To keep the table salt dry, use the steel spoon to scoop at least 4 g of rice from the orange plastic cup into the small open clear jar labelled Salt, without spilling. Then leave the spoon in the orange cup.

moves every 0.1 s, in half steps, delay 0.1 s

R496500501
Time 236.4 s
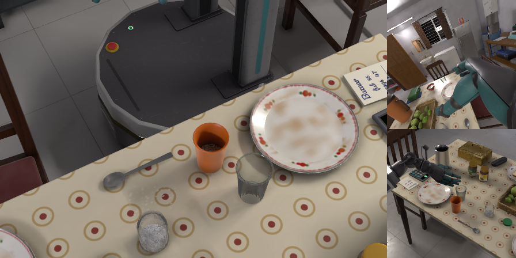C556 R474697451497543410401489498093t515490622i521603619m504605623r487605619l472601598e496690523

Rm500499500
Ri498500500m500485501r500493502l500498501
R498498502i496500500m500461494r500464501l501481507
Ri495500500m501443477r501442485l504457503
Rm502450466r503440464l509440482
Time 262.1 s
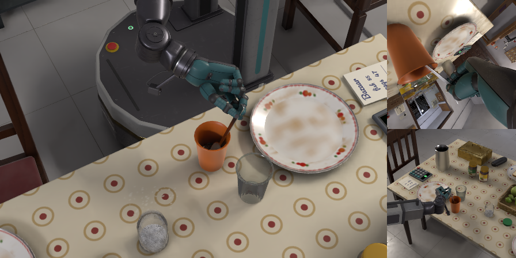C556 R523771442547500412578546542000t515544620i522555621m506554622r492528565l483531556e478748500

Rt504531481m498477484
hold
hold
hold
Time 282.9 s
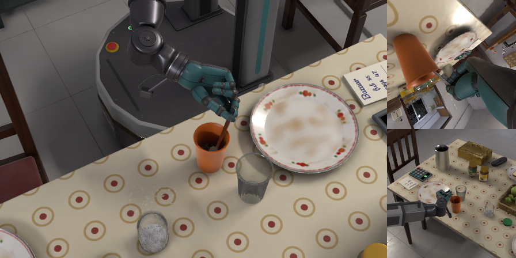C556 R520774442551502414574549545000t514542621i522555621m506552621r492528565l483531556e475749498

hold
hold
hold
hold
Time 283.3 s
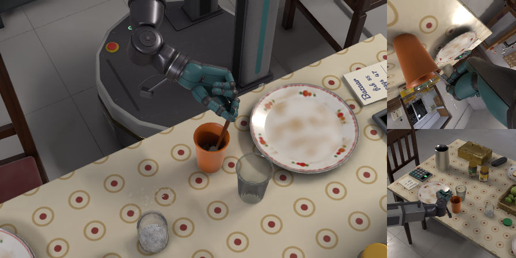C556 R520774442551502414574549545000t514542621i522555621m506552621r492528565l483531556e475749498

hold
hold
hold
hold
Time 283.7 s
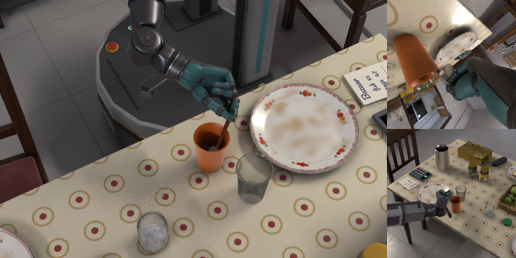C556 R520774442551502414574549545000t514542621i522555621m506552621r492528565l483531556e475749498

hold
hold
hold
hold
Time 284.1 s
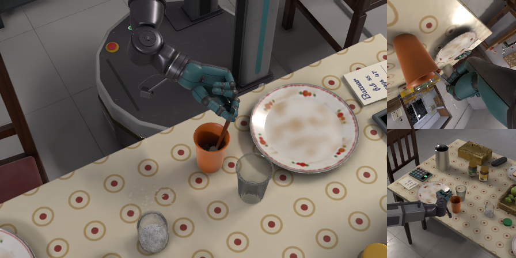C556 R520774442551502414574549545000t514542621i522555621m506552621r492528565l483531556e475749498

hold
hold
hold
hold
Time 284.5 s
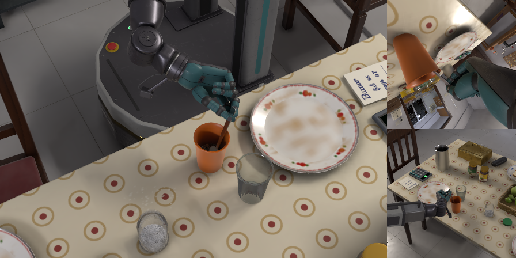C556 R520774442551502414574549545000t514542621i522555621m506552621r492528565l483531556e475749498

hold
hold
Rt503533480i498485494
hold
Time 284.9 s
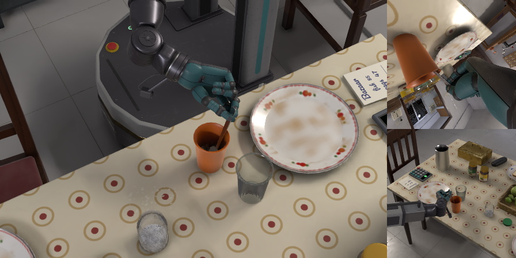C556 R520774442551502414574549545000t514542621i522555621m506552621r492528565l483531556e475749498

hold
Ri500484493
hold
Ri499485494
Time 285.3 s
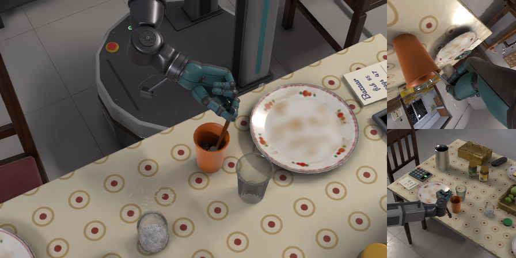C556 R520774442551502414574549545000t515542621i523554621m506552621r492528565l483531556e475749499

Ri496490496m498481487
hold
Ri499485494
hold
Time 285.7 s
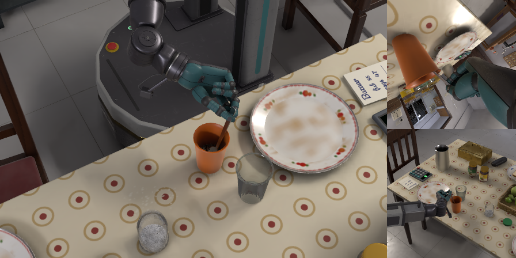C556 R520774442551502414574549545000t514542621i522555621m506552621r492528565l483531556e475749498

hold
hold
hold
hold
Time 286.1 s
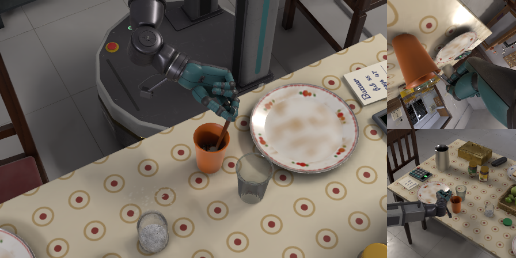C556 R520774442551502414574549545000t514542621i521554621m506552621r492528565l483531556e475749499

hold
hold
hold
hold
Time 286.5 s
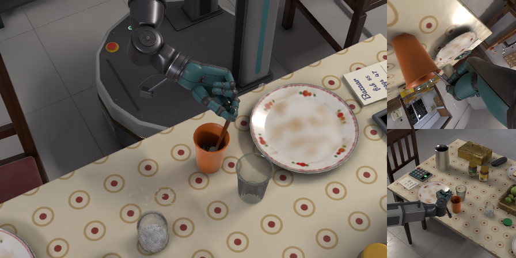C556 R520774442551502414574549545000t514542621i521554621m506552621r492528565l483531556e475749499

hold
hold
hold
hold
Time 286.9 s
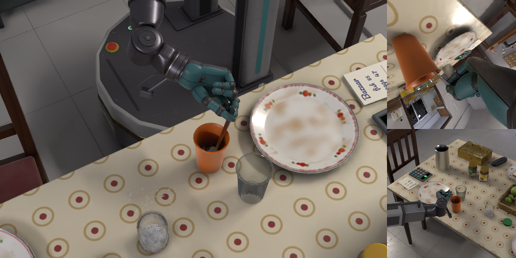C556 R520774442551502414574549545000t514542621i521554621m506552621r492528565l483531556e475749499

hold
hold
hold
hold
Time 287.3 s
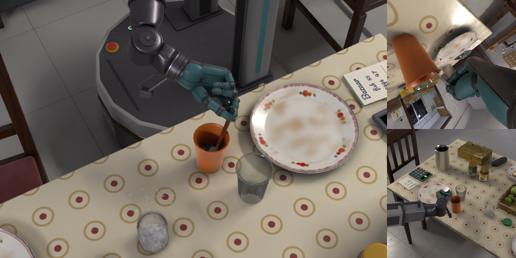C556 R520774442551502414574549545000t514542621i521554621m506552621r492528565l483531556e475749499

hold
hold
hold
hold
